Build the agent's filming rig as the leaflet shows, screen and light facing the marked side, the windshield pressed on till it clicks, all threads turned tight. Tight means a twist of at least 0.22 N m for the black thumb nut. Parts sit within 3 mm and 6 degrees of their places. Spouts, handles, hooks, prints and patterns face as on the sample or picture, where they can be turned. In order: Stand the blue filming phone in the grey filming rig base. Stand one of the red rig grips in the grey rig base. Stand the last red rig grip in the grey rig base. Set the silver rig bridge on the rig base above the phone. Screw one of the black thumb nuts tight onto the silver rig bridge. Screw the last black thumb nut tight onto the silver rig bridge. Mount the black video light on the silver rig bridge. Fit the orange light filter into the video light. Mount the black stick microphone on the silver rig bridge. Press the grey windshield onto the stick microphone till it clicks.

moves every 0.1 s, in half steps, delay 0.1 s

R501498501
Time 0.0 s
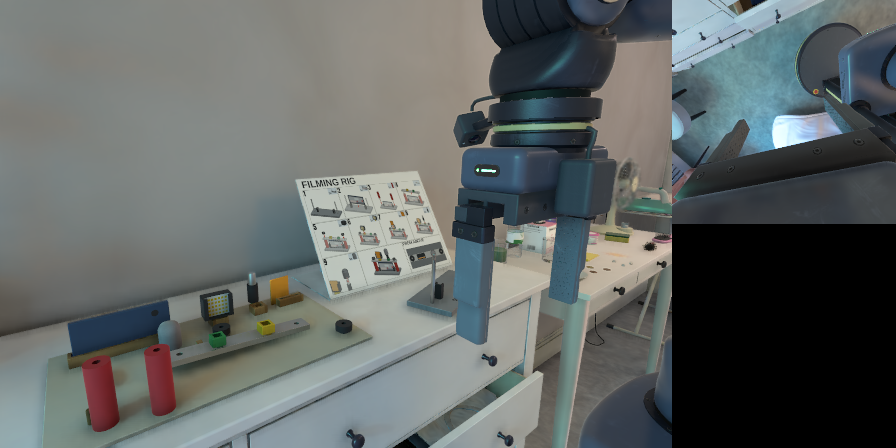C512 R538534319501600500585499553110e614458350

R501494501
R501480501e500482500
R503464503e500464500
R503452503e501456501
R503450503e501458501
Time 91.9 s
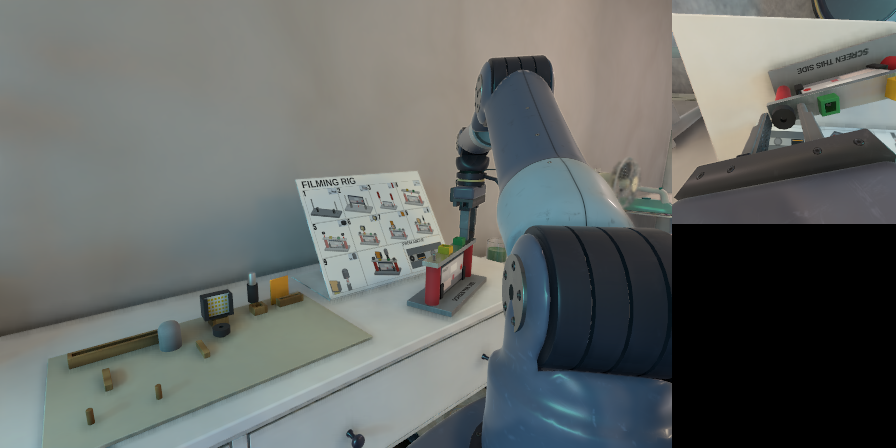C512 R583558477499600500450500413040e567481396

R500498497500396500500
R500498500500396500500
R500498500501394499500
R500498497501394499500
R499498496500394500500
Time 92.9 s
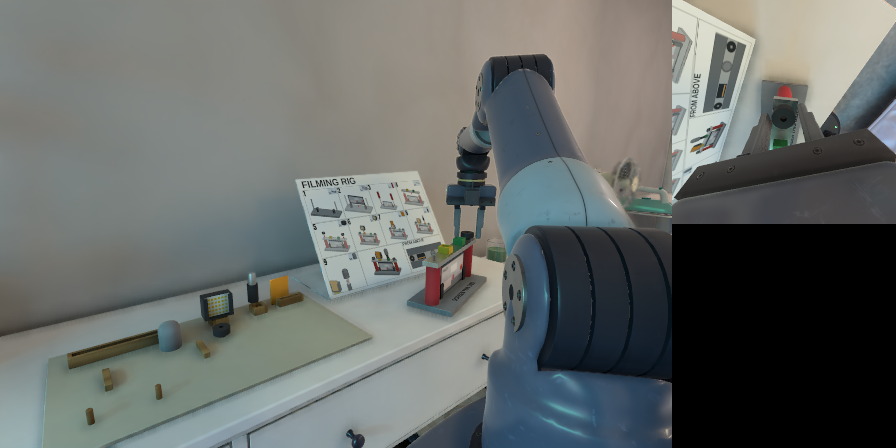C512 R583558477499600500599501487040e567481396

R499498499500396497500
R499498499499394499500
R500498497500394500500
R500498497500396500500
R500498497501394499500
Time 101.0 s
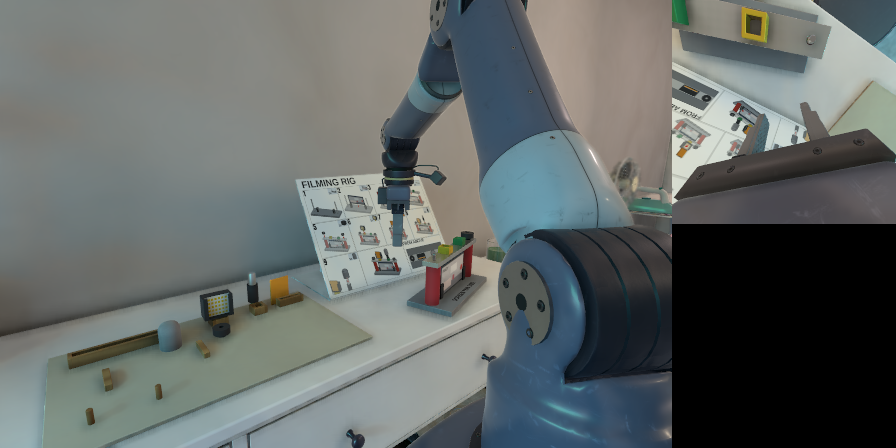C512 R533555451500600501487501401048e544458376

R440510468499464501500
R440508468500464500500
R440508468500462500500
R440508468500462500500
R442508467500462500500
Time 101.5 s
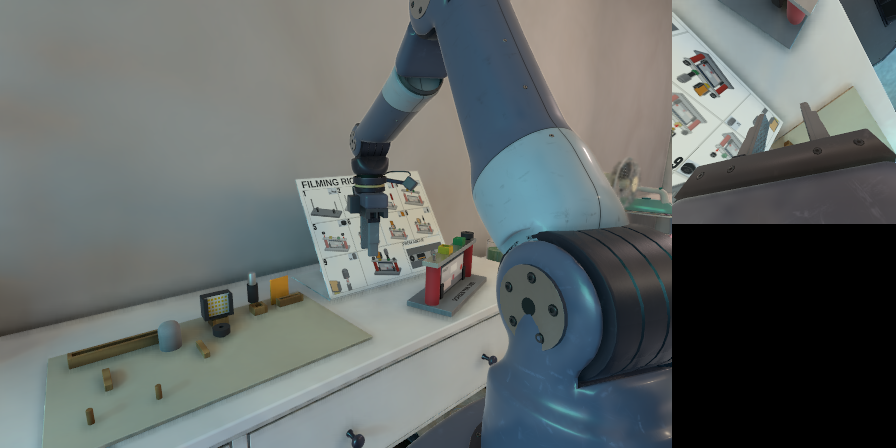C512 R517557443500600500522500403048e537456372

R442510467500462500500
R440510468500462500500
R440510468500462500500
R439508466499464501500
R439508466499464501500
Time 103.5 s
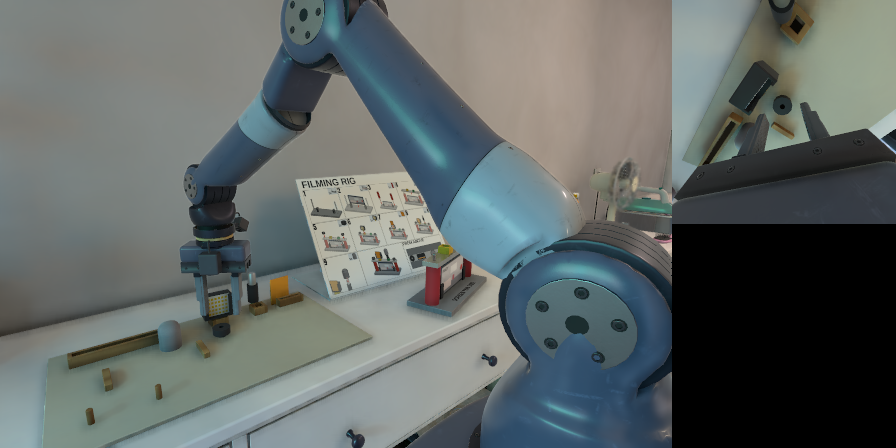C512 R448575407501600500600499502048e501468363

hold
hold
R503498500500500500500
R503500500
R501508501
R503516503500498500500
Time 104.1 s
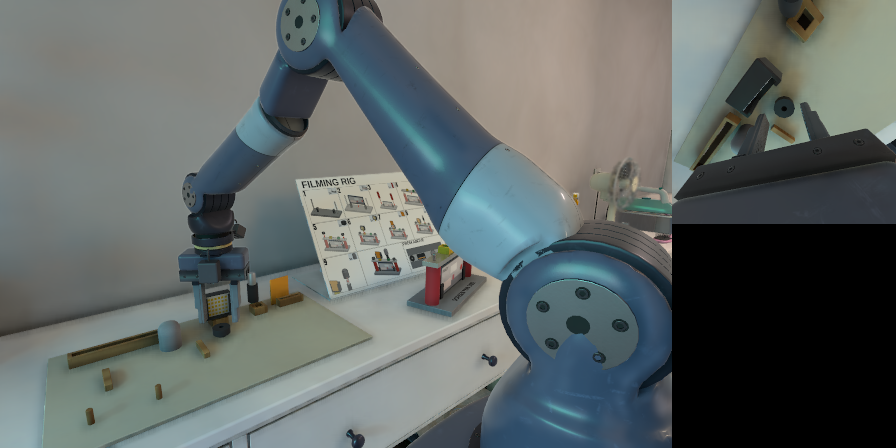C512 R448578406500600500600500504048e500468363

R503522503
R503524500499498501500
R503518500
R503512500
R503506500
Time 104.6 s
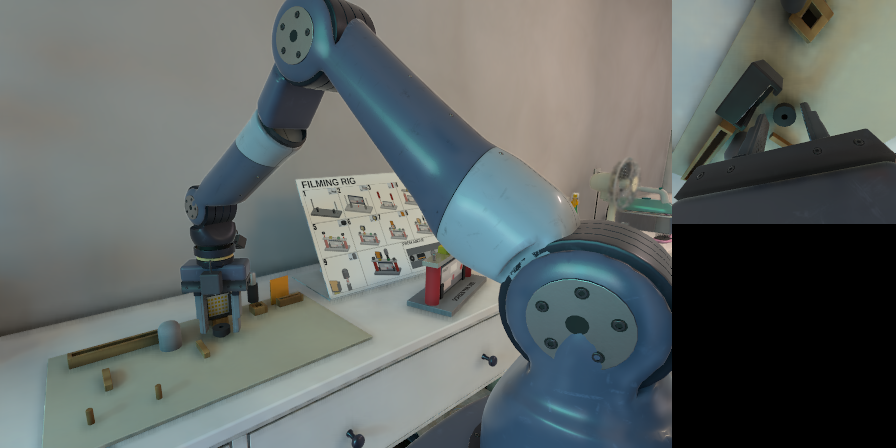C512 R448583407500600499600500506048e498471365

hold
hold
R503498497500500500477
hold
hold
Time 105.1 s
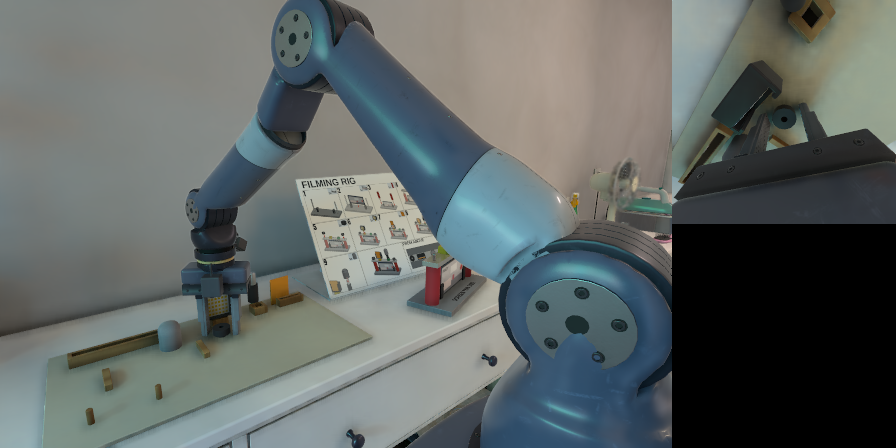C512 R448584407500600499600500506040e498472365

hold
hold
hold
R503498500500500500493
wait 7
R504498499
hold
R503498500
hold
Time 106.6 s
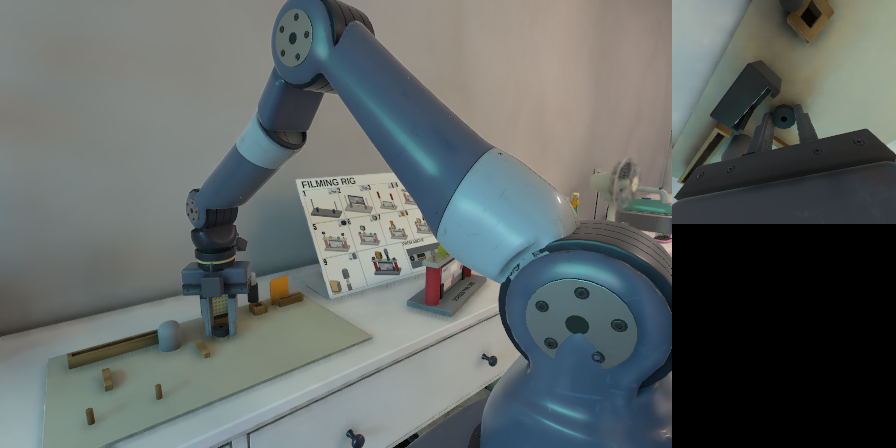C512 R448584407500600499600500506031e498472365

R503496500
R503482500
R506466500501498501500
R517456504501488501500
R534456507500476500500
R548462510500468500500
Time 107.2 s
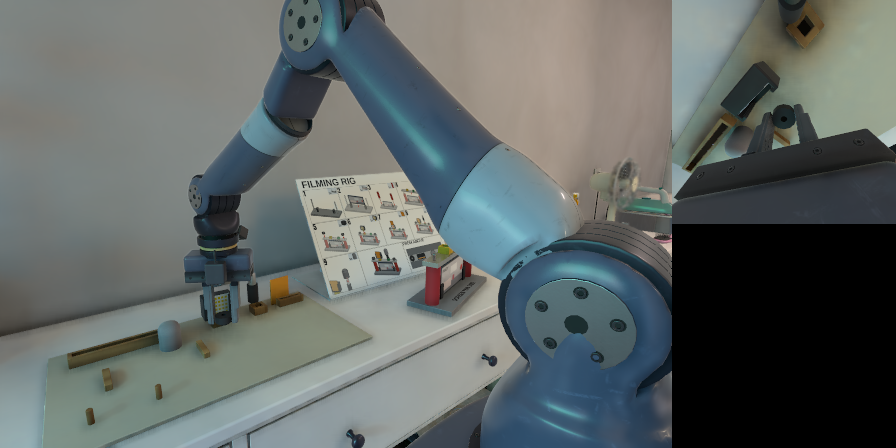C512 R450577408499600500599501512031e501468364

R555470512500464500500
R556474514501462499500
R555478515501462499500
R555480515500462500500
R553484513499462499500
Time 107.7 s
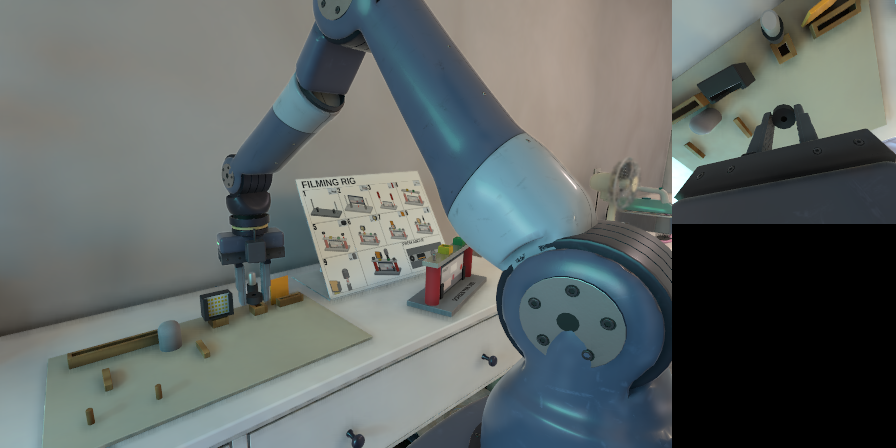C512 R464570411500600500589500545031e510461363

R550484513501462499500
R549486512501462499500
R548484510500462500500
R548486510500462500500
R546488512500462500500
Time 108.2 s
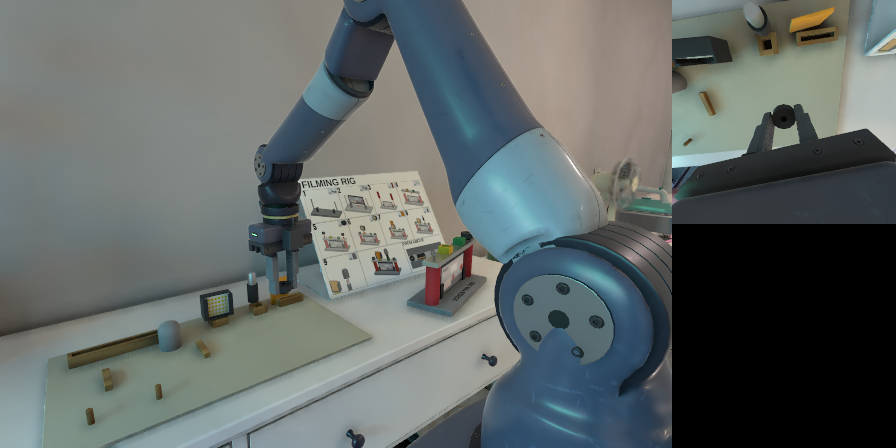C512 R477566415500600500568500574031e518456362

R546488512500462500500
R546488512501464499500
R545488510501462499500
R545488510499462499500
R545488510499462499500
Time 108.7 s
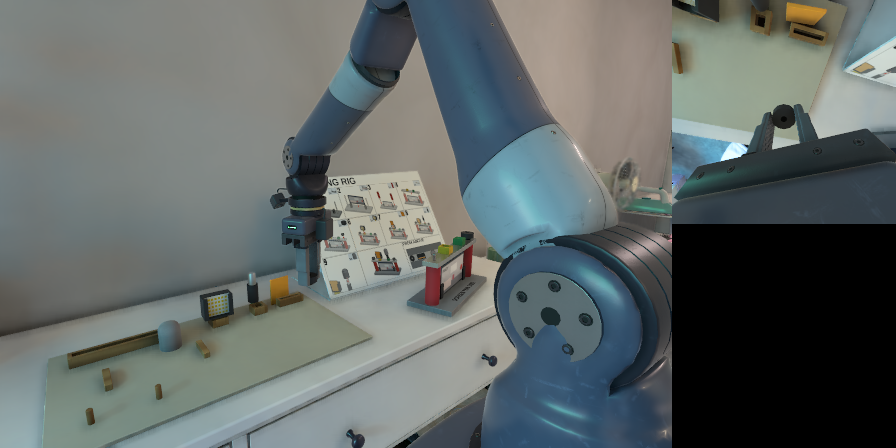C512 R489563418500600500537500593031e525453362

R543490512500462500500
R543490512500462500500
R543488512501464499500
R542488510501464499500
R544488509500462500500
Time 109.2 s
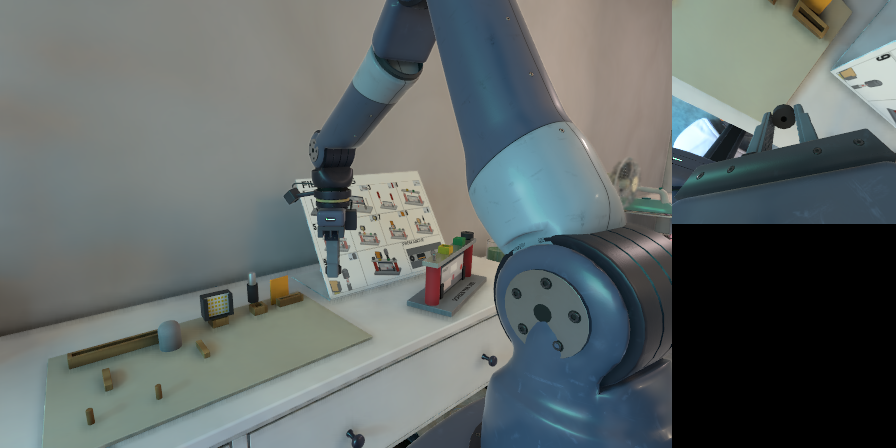C512 R501561422500600500503500600031e531451361

R545488510500462500500
R543488512500462500500
R543488512500462500500
R545488510501462499500
R545488510501462499500
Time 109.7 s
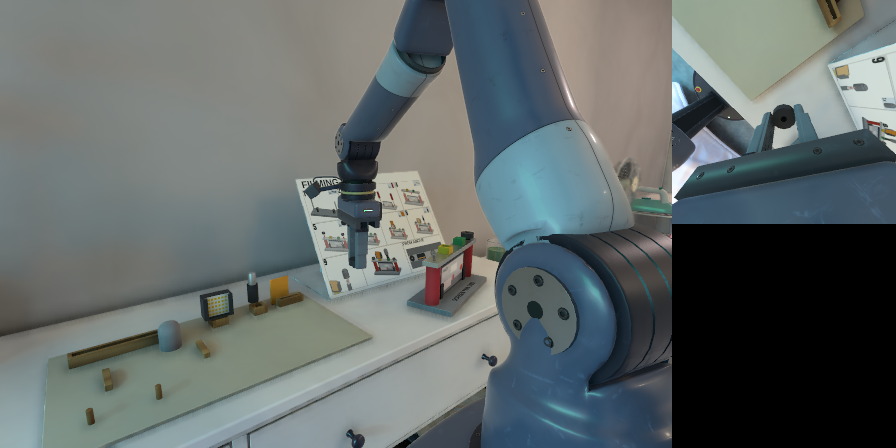C512 R513557425500600500464500593031e537449360

R545488510500462500500
R545488510500464500500
R546488512500462500500
R548488513500462500500
R549490512501462499500
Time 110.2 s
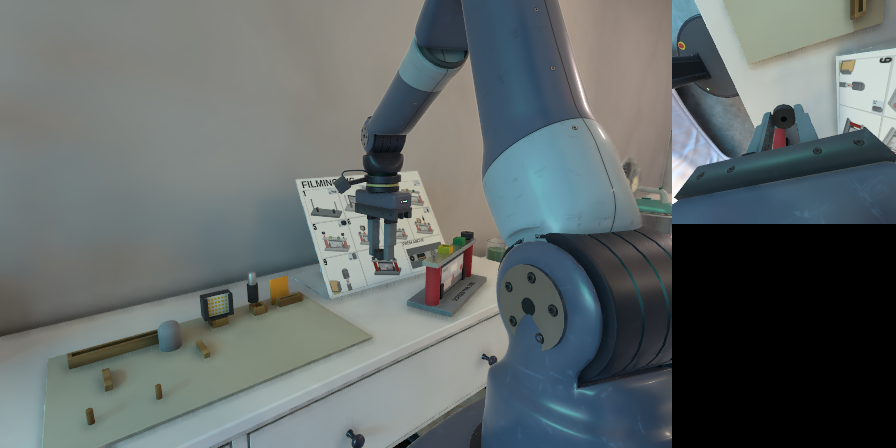C512 R524555428500600499436500577031e541449360

R552490512501462499500
R552488512500462500500
R553488513500462500500
R556490514499462499500
R557492515500464497500
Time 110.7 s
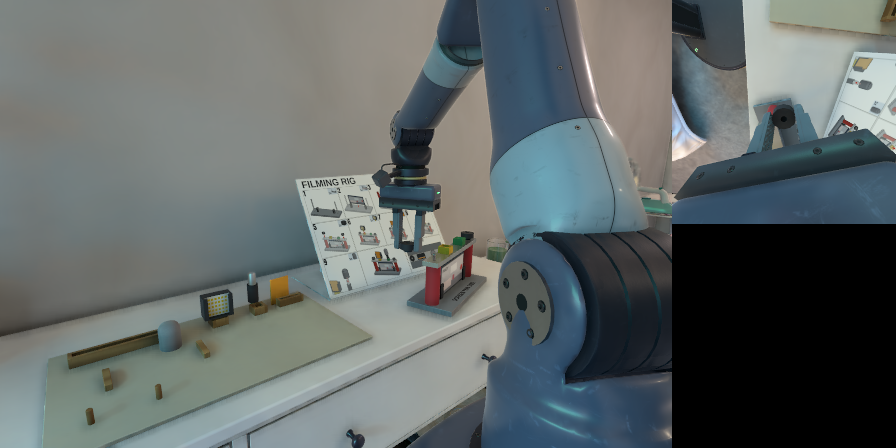C512 R538552432500600500413500550031e547448360

R557494515501466499500
R552498512500470500500
R538504509500478500500
R524510505500486500500
hold
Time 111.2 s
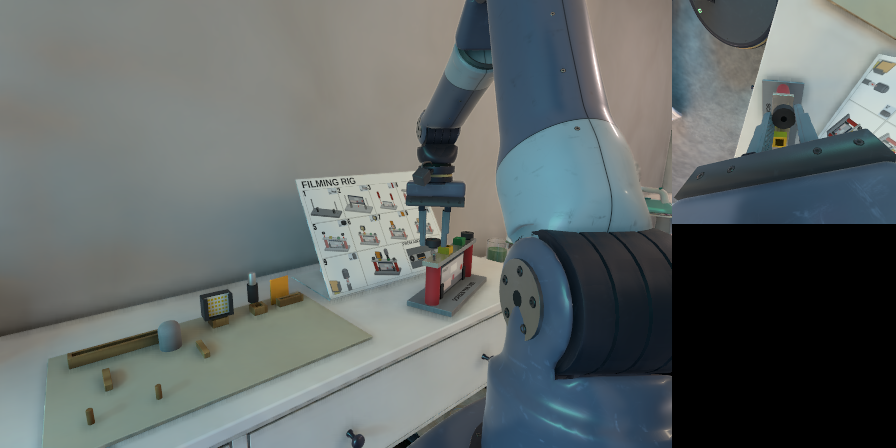C512 R551552435500600500403500525031e551449363

R503502500500498500500
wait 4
R499498499
R497498500
hold
R499500499
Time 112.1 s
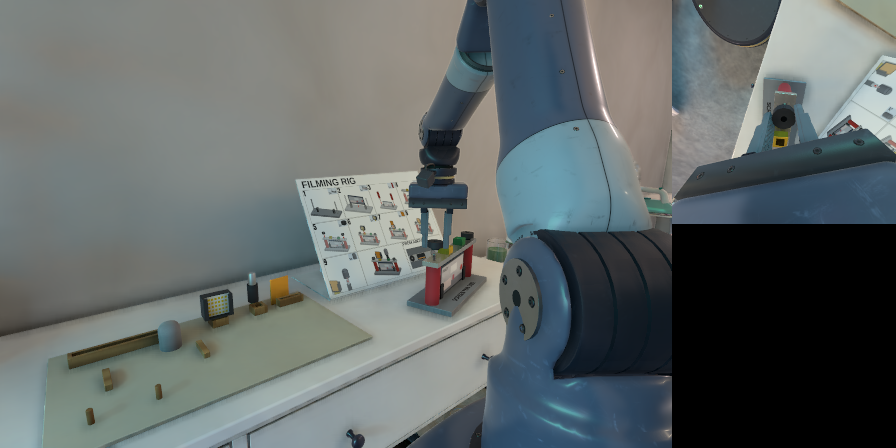C512 R551552435500600499403500523031e552450363

R500500497
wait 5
R501502499
R501506499
R500508500
R499510499
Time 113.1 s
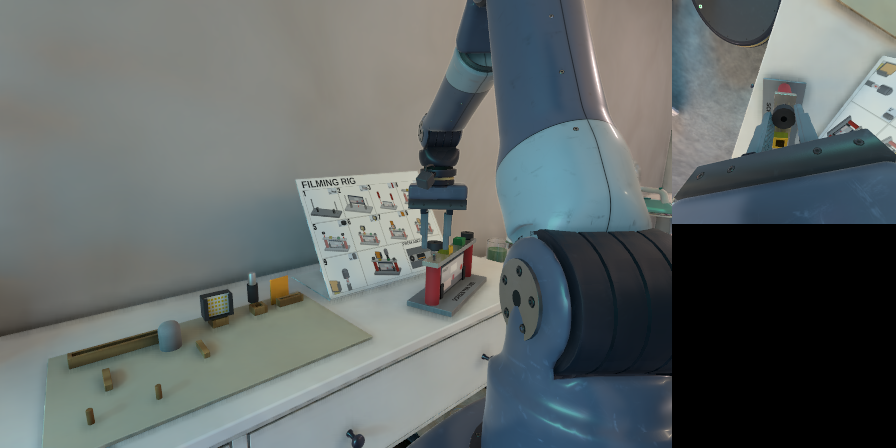C512 R552553435500600499403500523031e552450364

R500510497
R501510499
R500508500
R500508500
R501508499
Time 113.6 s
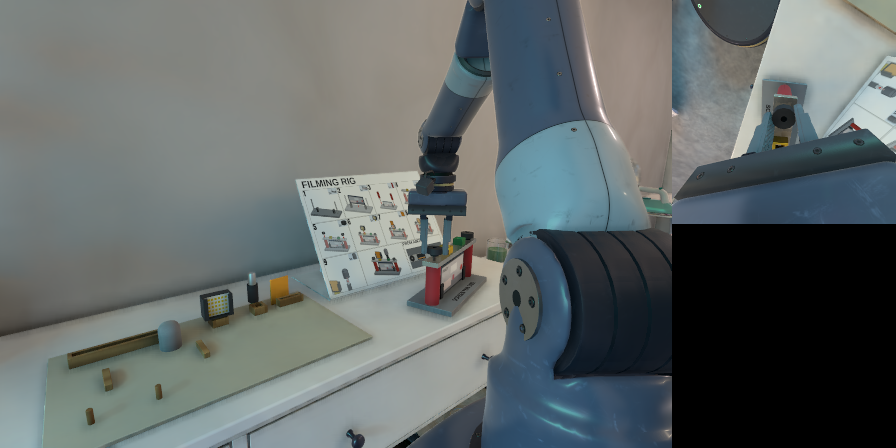C512 R551556435500600499403500524031e552451365

R501510499
hold
R500506500
hold
hold
R501506499500546500500
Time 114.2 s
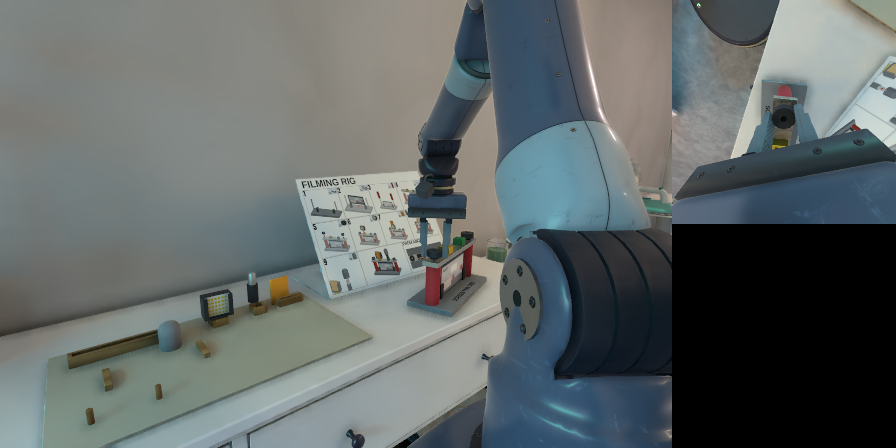C512 R551557435500600499403500524031e552451366

R501506499500592500500
R501506499500608500500
R501506499500610500500
R501506499500612500500
R501506499500612500500
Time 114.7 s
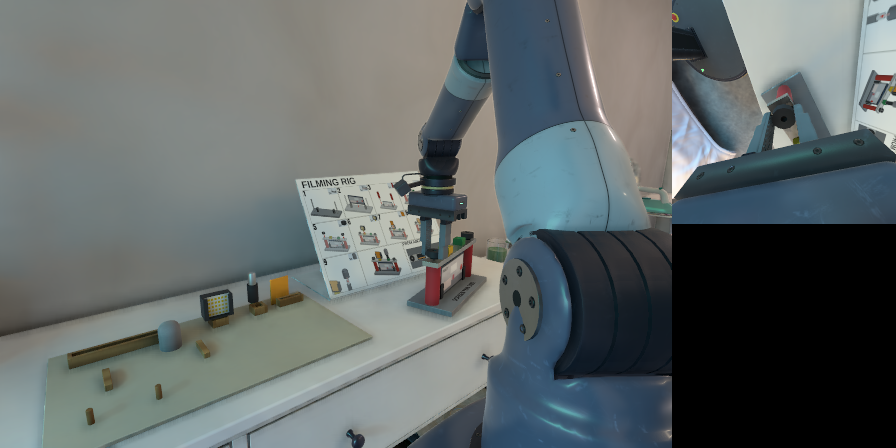C512 R551557435500600499444501583031e552451366

R501506499501612499500
R501506499501612499500
R501506499501614501500
R501506499501612501500
R501506499500612500500
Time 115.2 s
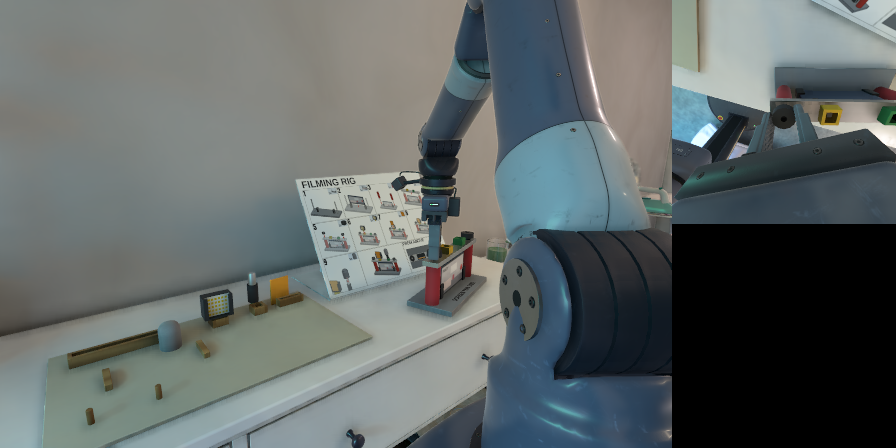C512 R551557435500600499543501590031e552451366

R501506499500612500500
R501506499500612500500
R501506499500612500500
R501506499500610500500
R501506499500612500500
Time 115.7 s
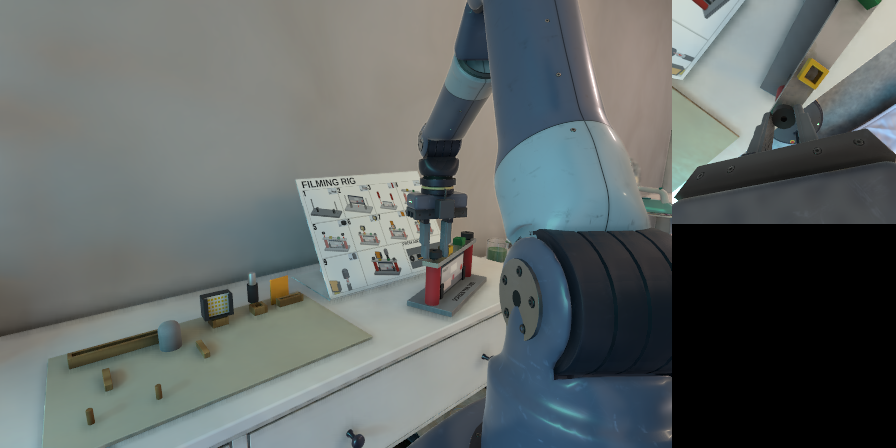C512 R551558435500600500600500510031e552451366

R501506499500612500500
R501506499500612500500
R501506499500612500500
R501506499500612500500
R501506499500614500500
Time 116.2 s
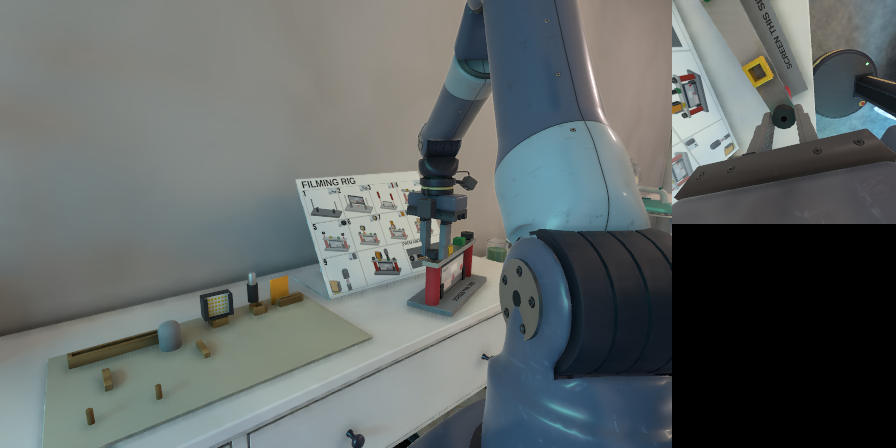C512 R551558435500600499560500420031e552451366

R500506500500614500500
R500506500500612500500
R501506499500612500500
R501506499500612500500
R501506499501612499500
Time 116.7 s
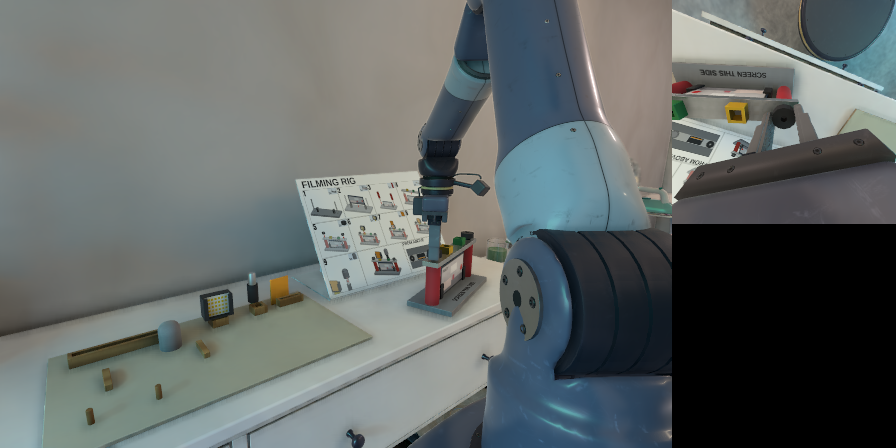C512 R551558435500600499451499413031e552451366

R501506499501610499500
R501506499501604501510
R501506499500566500508
R500502500501526499500
R500498500501504499500
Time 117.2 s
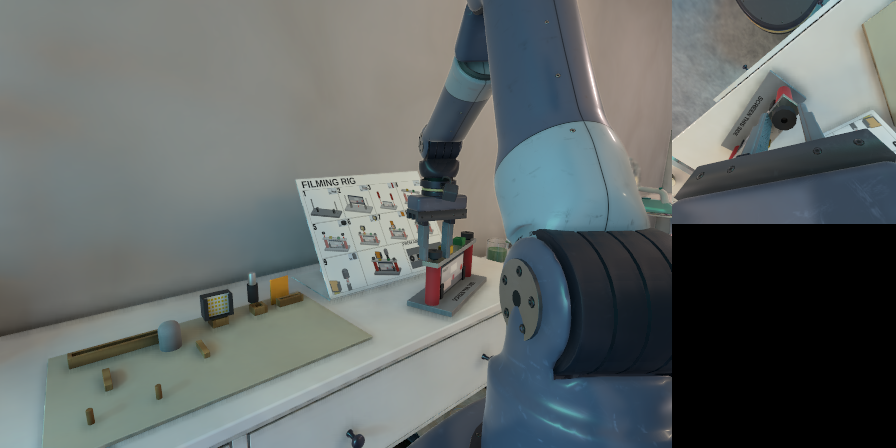C512 R552559435500600499404500473041e552451366

R500498497500492500500
R501500499500454500500
R500500500500416500500
R500500500500398500500
R500498500500392500500
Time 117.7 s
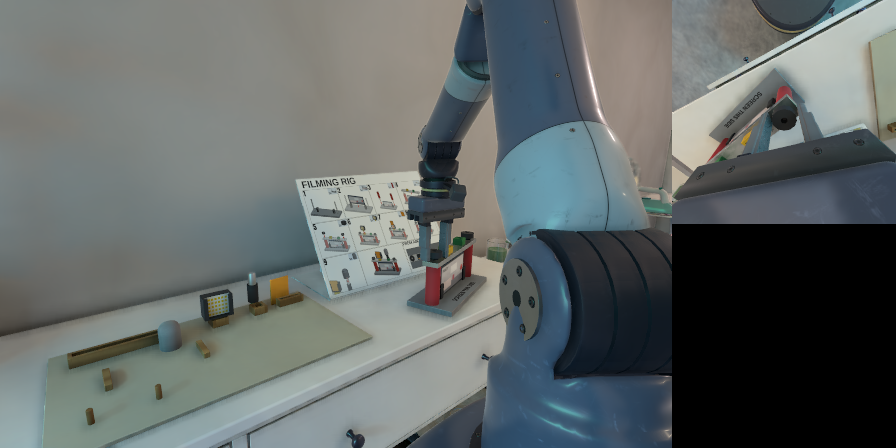C512 R551559435500600500416500446039e552451366

R500498497500392500500
R500498497500392500500
R501500499500394500500
R500500500500392500500
R500500500500390500500
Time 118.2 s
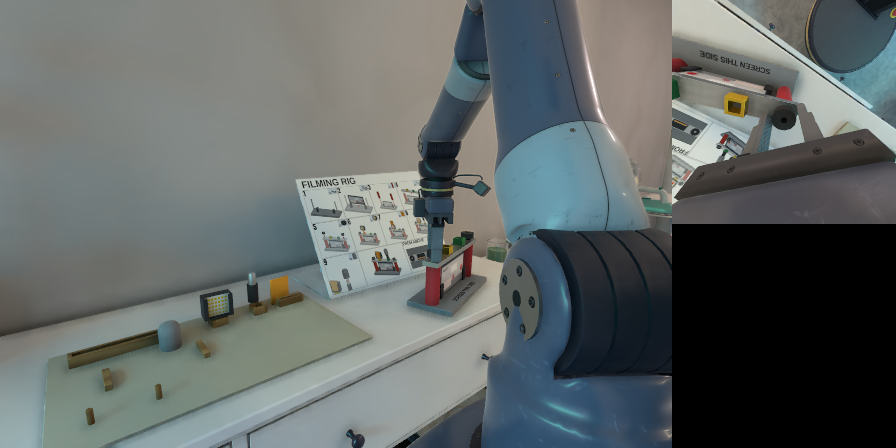C512 R551558435500600500500500400039e552451366

R501498499500392500500
R501498499500394500500
R500498497501394499500
R499500499501392499500
R500500500499390499500
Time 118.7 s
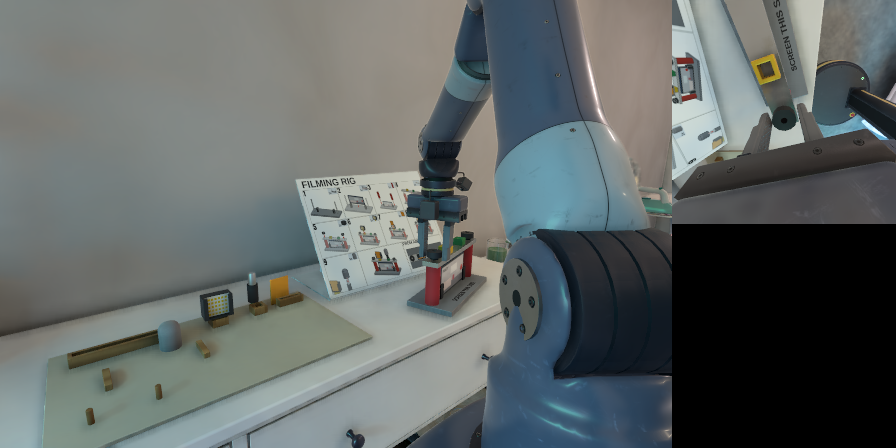C512 R551558435500600500585500447039e552451366

R500500500499392499500
R501498499500394500500
R500498497500392500500
R501498499500394500500
R500500500500392500500
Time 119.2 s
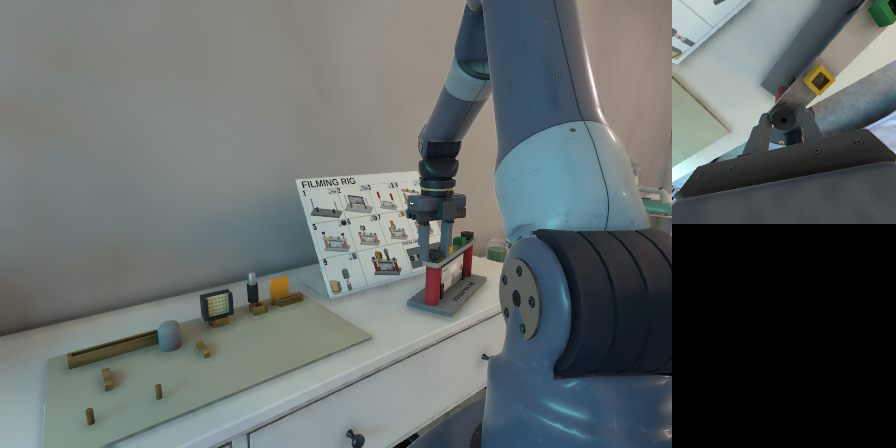C512 R551558435500600500585500552039e552451366

R500500500500392500500
R500500497499392499500
R500498497501392499500
R500498500500392500500
R501498499500392500500
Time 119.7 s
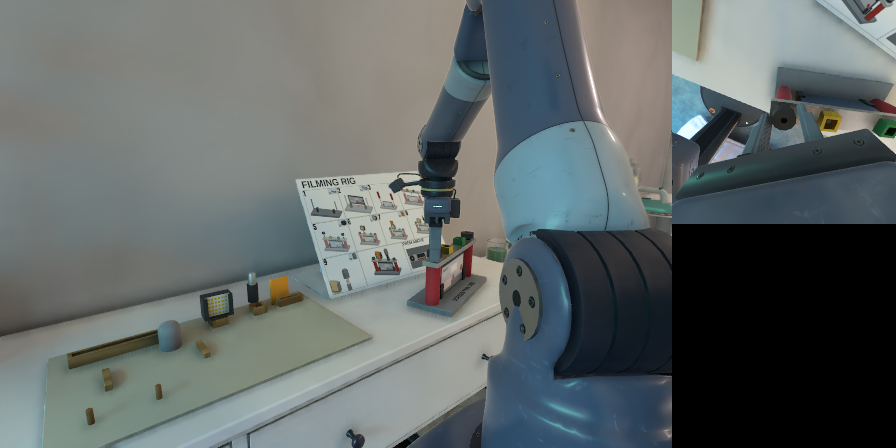C512 R551558435500600500501500600039e552451366

R501500499500392500500
R501500499500400500500
R500500500500438500500
R500498500501478499500
hold
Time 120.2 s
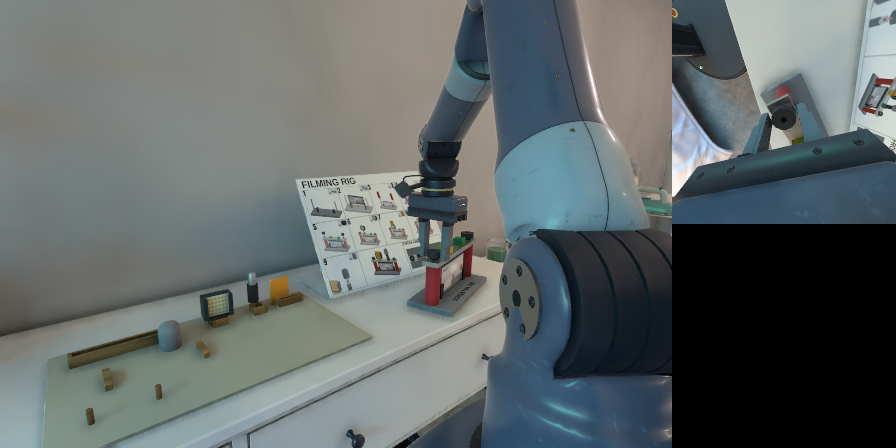C512 R551558435500600499431500573039e552451366

R500498497500500500485
hold
hold
R500500500
hold
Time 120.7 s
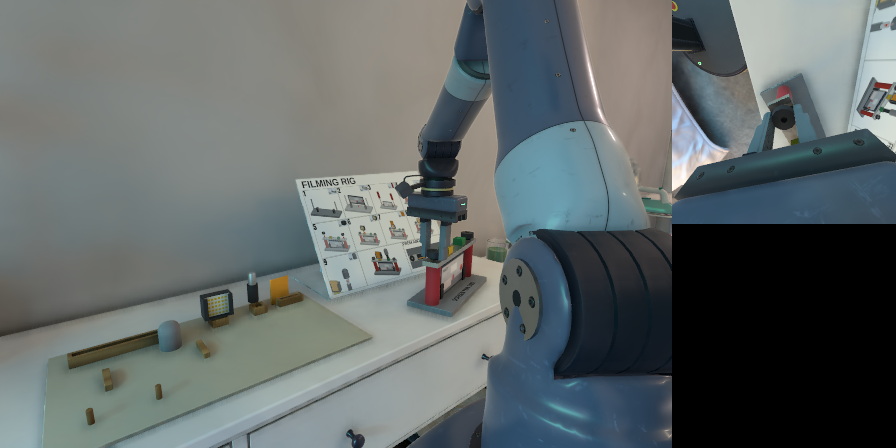C512 R551558435500600500430500571029e552451366

R500500500500500500494
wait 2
R500500500500544500500
R500500500500590500500
R500500500500606500500
R500500500500608500500
R500500500501608501500
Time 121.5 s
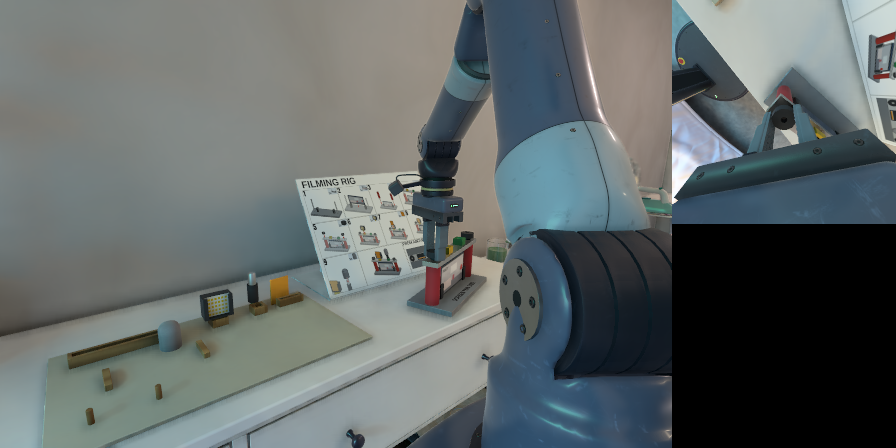C512 R551558435500600500475500597029e552451366

R500500500501608501500
R500500500500608500500
R500500500500608500500
R500500500501608501500
R500500500501608501500
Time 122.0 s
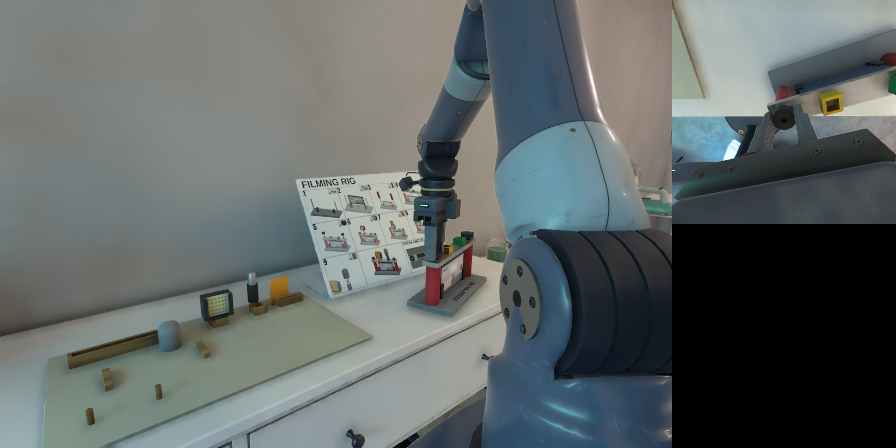C512 R551558435501600500568500573029e552451366

R500500500501608501500
R500500500501608501500
R500500500501608501500
R500500500501608501500
R500500500501608501500
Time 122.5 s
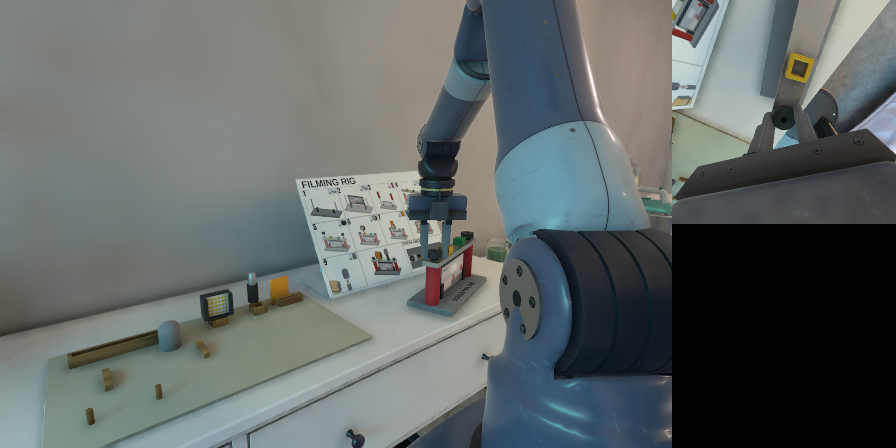C512 R551558435501600499596499471029e552451366

R500500500501608501500
R500500500501608501500
R500500500503608500500
R500500500503606500500
R500500500503608500500
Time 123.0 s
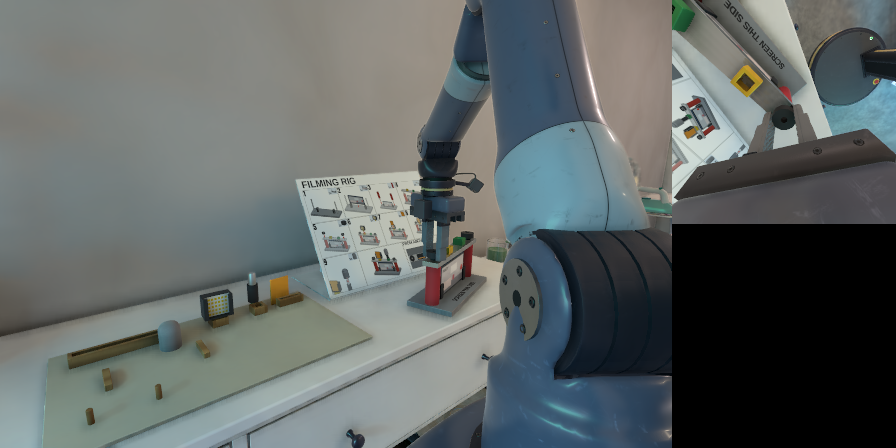C512 R551558435500600499527499404029e552451366

R500500500503608500500
R500500500503608500500
R500500500503608500500
R500500500503606500500
R500500500501608499500
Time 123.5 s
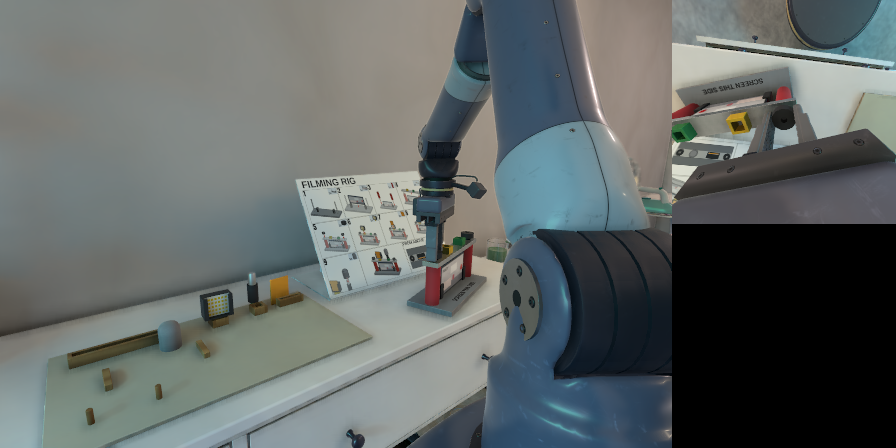C512 R551558435500600499441499419029e552451366

R500500500501602499510
R500500500501564499500
hold
hold
R501500499500494500500
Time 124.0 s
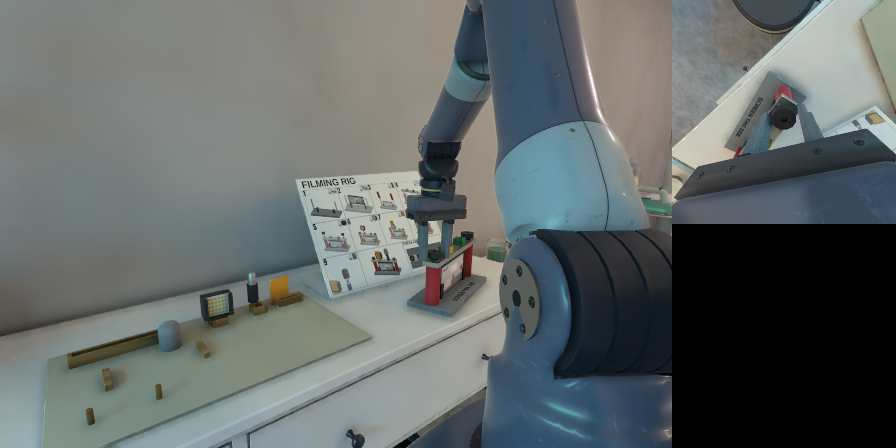C512 R551558435500600500403500475039e552451366

R501500499500458500500
R501498499500416500500
R500498497500398500500
R500498500500396500500
R500500500500396500500
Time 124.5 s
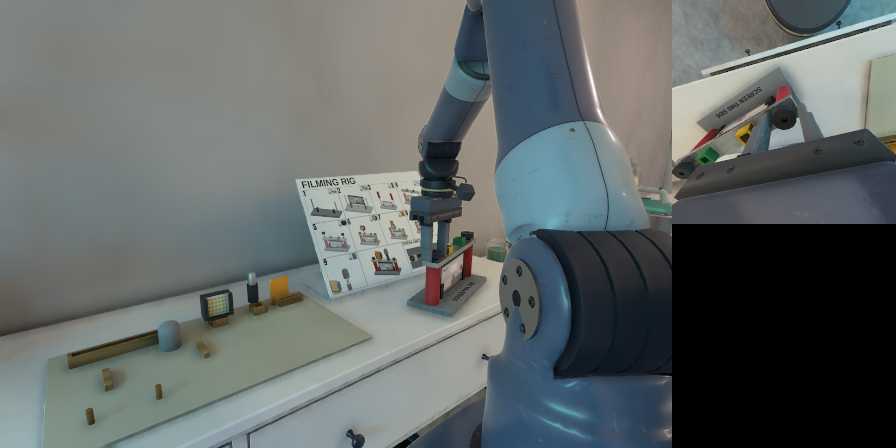C512 R551558435500600500435500424039e552451366

R501500499500396500500
R500500497500396500500
R499498499501396499500
R500498500501396499500
R501498499500394500500
